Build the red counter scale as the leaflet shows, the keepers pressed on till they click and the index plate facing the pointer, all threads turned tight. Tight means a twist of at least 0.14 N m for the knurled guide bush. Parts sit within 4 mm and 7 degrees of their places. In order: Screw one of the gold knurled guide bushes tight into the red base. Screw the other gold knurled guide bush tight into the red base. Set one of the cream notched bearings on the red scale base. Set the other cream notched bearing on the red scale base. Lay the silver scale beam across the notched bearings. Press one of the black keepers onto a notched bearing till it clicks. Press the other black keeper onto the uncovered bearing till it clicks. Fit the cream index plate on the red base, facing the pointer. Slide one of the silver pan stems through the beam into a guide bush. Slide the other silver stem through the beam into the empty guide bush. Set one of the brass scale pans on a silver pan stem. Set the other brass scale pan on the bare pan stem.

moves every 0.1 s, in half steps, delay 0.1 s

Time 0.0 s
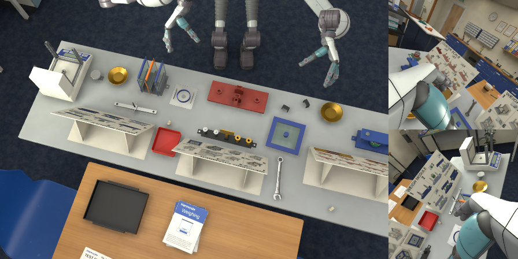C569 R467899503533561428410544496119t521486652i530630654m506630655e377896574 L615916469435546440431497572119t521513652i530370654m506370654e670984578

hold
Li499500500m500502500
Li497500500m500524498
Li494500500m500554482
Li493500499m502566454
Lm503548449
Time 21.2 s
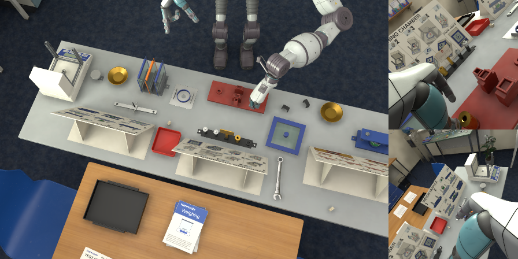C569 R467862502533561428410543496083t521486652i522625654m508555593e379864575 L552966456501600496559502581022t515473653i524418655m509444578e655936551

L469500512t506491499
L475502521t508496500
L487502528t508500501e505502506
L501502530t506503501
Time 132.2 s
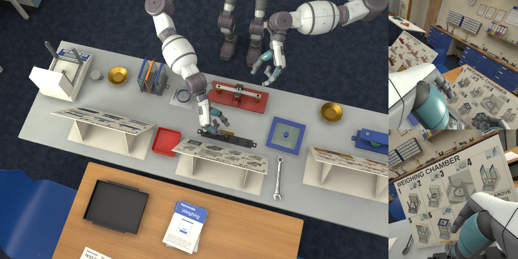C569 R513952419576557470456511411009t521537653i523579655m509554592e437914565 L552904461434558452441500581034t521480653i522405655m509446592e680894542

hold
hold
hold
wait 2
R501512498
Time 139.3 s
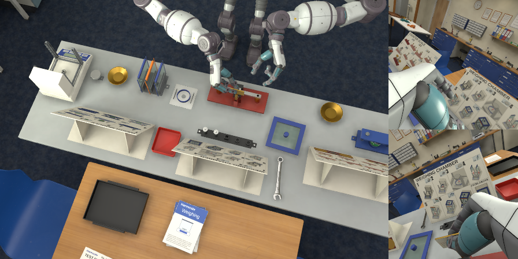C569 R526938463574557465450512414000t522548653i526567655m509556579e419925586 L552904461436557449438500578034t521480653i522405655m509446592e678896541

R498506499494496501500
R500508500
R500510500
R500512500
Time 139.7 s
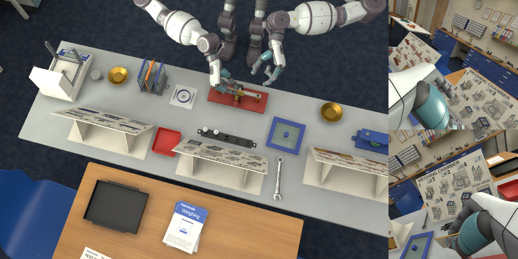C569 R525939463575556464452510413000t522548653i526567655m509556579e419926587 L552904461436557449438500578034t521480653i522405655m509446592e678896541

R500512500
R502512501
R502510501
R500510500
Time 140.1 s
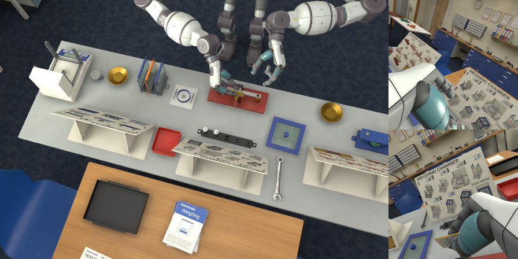C569 R526942463575556464452510413000t522548653i526567655m509556579e420928588 L552904461436557449438500578034t521480653i522405655m509446592e678896541

R500508500
hold
hold
R499502502t502508498i500492497
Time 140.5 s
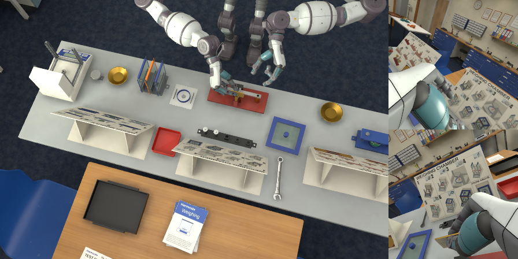C569 R526944463575556464452510413000t522548653i526567655m509556579e420929588 L552904461436557449438500578034t521480653i522405655m509446592e678896541

Rt501503499i500497499
R500502500t500499500i501500500
R501500498i501501500
R500484500i500501500
R500468500t500499500e493480493
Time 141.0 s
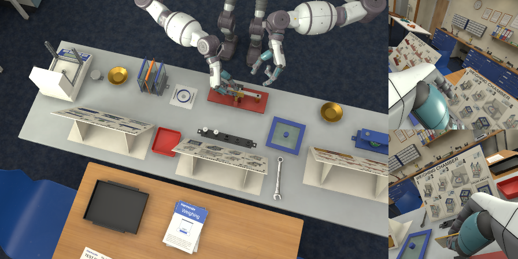C569 R526944463575556464452510413000t522546653i526568655m509556579e420929588 L552904461436557449438500578034t521480653i522405655m509446592e678896541

R500462500t500498500i499502500e493476490
R500466500t500494500i499507500m500499503e494480491
R500482500t500490500i499511500m500498508
Rt500492500i499509500m500497507
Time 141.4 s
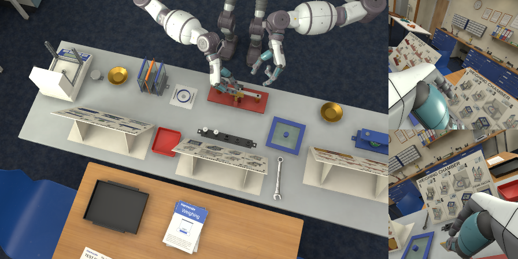C569 R526937463575556464451510413000t522544653i525571655m509556579e419925587 L552904461436557449438500578034t521480653i522405655m509446592e678896541

Rt500496500i499505500m500500507
Rm500501505
Rt499500501m500502505
Rm500500503
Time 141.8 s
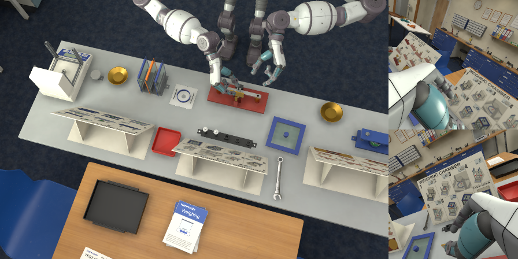C569 R526936463575556464452510413010t522536653i524579655m509554588e418924586 L552904461436557449438500578034t521480653i522405655m509446592e678896541

R500496500m500500502 L498502499t500498500i500502500
R496480502m500500502 L488514489500506500500t500495500i500505500
R488466506499504502500 L476530478500512500500
R457470523499514502500m500500501 L462550463502520501500t500499500i500501500
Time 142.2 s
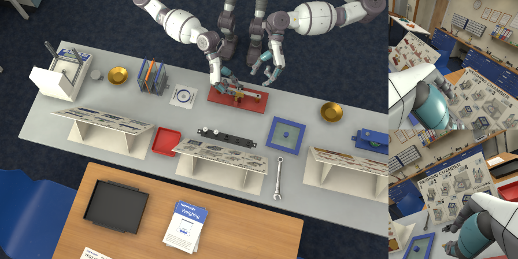C569 R525934463575556464452510413010t521536654i524579655m509555592e418924586 L551905460435557450439500579031t521478653i522407655m509446592e678896541

R424480541497522500500e458502551 L446566452502526501500t500494499i500506499m500500499
R403486554496528502500e447502568 L435576444500530500500t500500501i500501500m500500501e470526484
R395486558496530502500e449500572 L431582438499532502500t500499500i500502500e465526480
R394488559498532503500e452498574 L432584437500534503500i500498500e457526477
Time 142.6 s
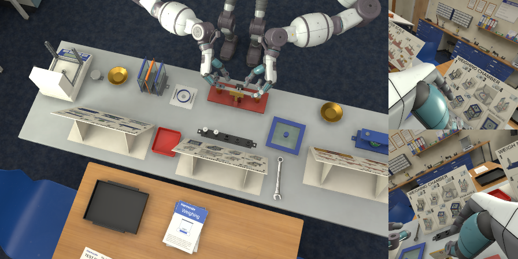C569 R511929471568556452439507421010t521536654i524579655m509555593e410923596 L539919451427558463455499589024t522473653i522412654m509446592e673901538

R395488558498532503500e455492574 L434586438502534501500i500499500e448524473
R395486558498532503500e456488572 L432584437502534501500e440518467
R395488558499532504500e460486570 L429586437500534503500e433510460
R393488557499532504500e461482568 L428586436499532502500e422494451
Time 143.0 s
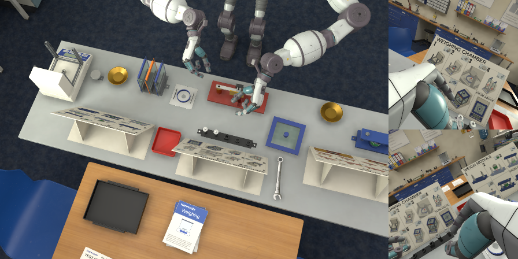C569 R487926483553556437422504438010t521536654i524579655m509555593e400922612 L524937438420558484479498598026t521474653i522410654m509446593e662906532

R400488554499530504500e465478563 L433580440500530500500
R431492539500522503500 L454554457500522500500
R463496520499512502500 L477524474500510500500
R479498512499506502500 L489516485500506500500
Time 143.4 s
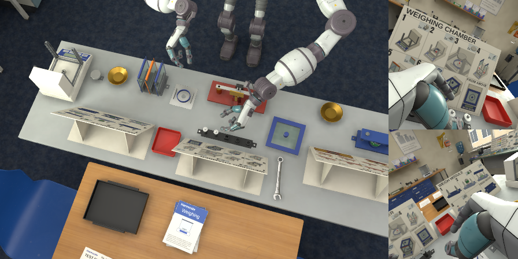C569 R466923493538557427411502455010t521536654i524579655m509555593e393918625 L510953428418557502501498600026t521474653i522410655m509446593e645901521

R482496512500506503500 L489516487500506500500
R480496510502508501500 L485516487500506500500
R479498509500506500500 L483516486500506500500
R477500511500506500500 L484518488500506500500e465470480
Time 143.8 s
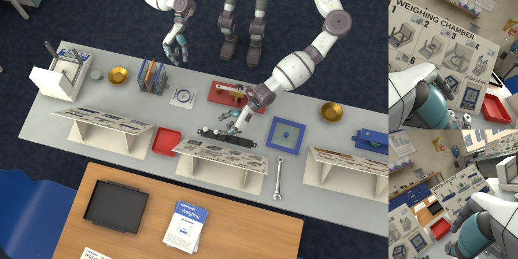C569 R462923496533557425408501460010t521536654i524579655m509555593e392918628 L507957425418557506506498600026t521474653i522410655m509446593e639897518

R479498512500506500500e491488513 L488514486500506500500e467476484
R475496514499508502500 L489520487500506500500e475510497
R470496515499510502500 L493530490e484548508
R476498513502508501500 L496534495500502500500e490548507
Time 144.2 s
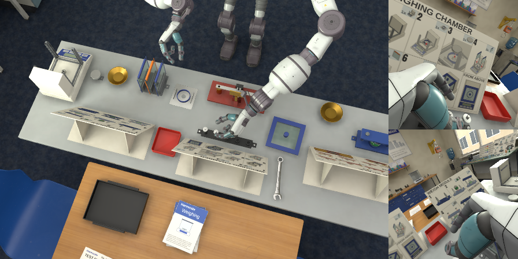C569 R457922498529557423407500464010t521536654i524579655m509555593e390915631 L504961422419557510511498599026t521474653i522410655m509446593e633894515

R488498506 Le495520504
hold
hold
hold
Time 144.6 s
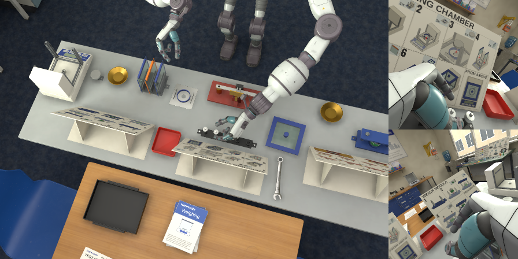C569 R453921500526557422405500468010t521536654i524579655m509555593e389914633 L503964421418557511512498599026t521474653i522410655m509446593e631900516

hold
L500514500t500498500i500501500
L502526501i500502500m500500499
L500532503t500490499i501510499m500500497
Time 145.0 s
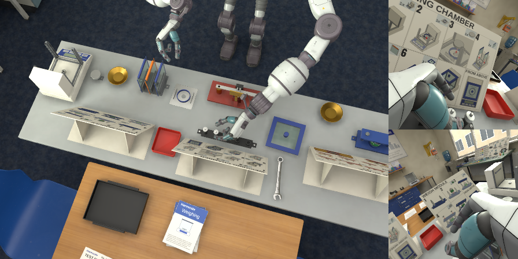C569 R453922500526557422405500468010t521536654i524579655m509555593e389914633 L503966421419557511511498599025t522474653i522410655m509446593e631901516

L499526502t500498500i500502500m499500500
L499518502t500494499i500506499m499500500
L500506500t500503501i500497501m500500502
hold
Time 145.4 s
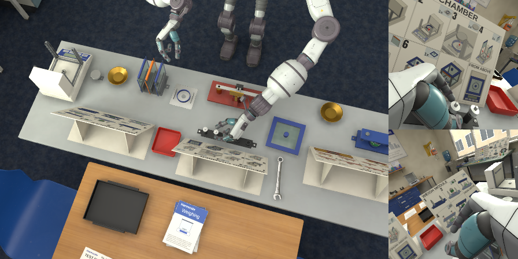C569 R453922500526557423405500468010t521536654i524579655m509555593e389914633 L503971422419557511512498599017t522468653i523416654m508446592e630906518

hold
Lt500499500i500502500
Lt500494500i500506500
Lt500491500i501509500
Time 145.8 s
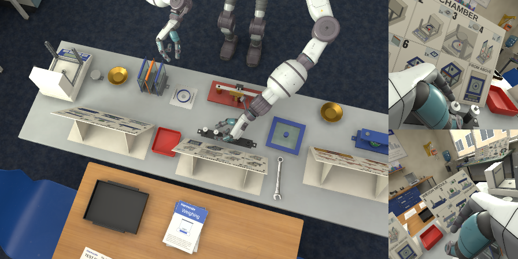C569 R453922500526557422405500468010t521536654i524579655m509555593e389914633 L503971422419557511511498599019t522470653i523415655m509446593e630906518

Lt500489500
Lt500495500i501506500
Lt500499499i500503499
Lt500496498i501508498m500500498
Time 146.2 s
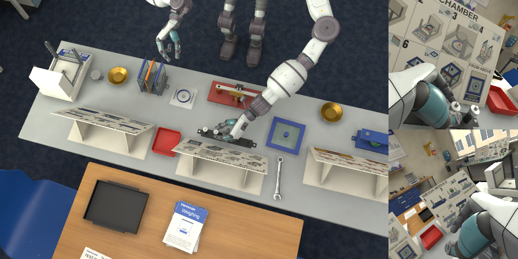C569 R453922500526557422405500468010t521536654i524579655m509555593e389914633 L503971422419557511511498599008t522462654i524421656m509446593e630906518

Lt501491497i502511496m500501496
Lt501488497i501512497
Li501512497m500500496
Lm500500496
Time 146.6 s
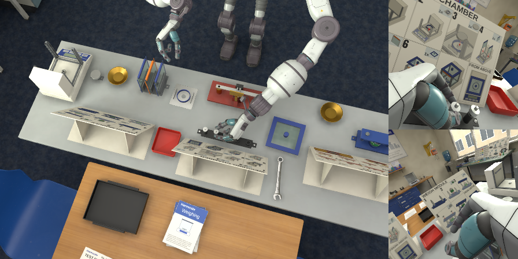C569 R453922500526557423405500468010t521536654i524579655m509555593e389914633 L503971422419557511511498599007t521462653i523423655m509447590e630906518

Lt502489497m500500496
Lm500500496
L500496500
L500480500m500500496
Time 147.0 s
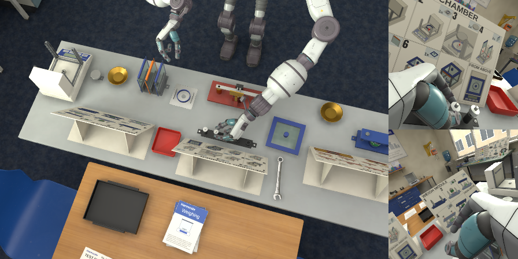C569 R453922500526557423405500468010t521536654i524579655m509555593e389914633 L503971422419557511511498599007t521462653i523423655m509446585e630906518

L502462501
L508446506m500500496
L518444516e531426490
L538454532m500499498e548416498
